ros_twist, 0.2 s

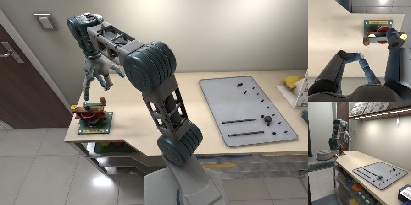R 503 357 256, 1 -1 -100, 72 70 0, 3, tips 0 -10 157, 97 0 156, 0 12 157, -98 0 156. Base. Head -3 52. Camera 16 159 733, 62 -3 -78, -5 -100 0

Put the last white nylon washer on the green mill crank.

twist: {linear: {x: -0.081, y: 0.220, z: 0.011}, angular: {x: 0.00, y: 0.00, z: 0.00}}
gripper: {position: 0.001}
thumb: {thumb_x: 0.000, thumb_y: 0.000, thumb_z: 0.000}
index: {index_x: 0.000, index_y: 0.000, index_z: 0.000}
middle: {middle_x: 0.000, middle_y: 0.000, middle_z: 0.000}
ring: {ring_x: 0.000, ring_y: 0.000, ring_z: 0.000}
cmd_vel: {linear: {x: 0.000, y: 0.000}, angular: {z: 0.00}}
head: {pan: 0.00, tilt: 0.00}
